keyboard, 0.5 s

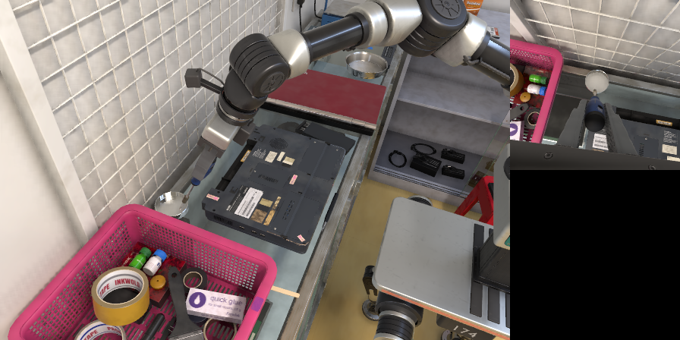R -86 551 578, -37 92 14, 35 0 94, 31. Camera 724, 2 69 72, 100 -3 0

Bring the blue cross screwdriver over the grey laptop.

> d20 r2 s12 x30
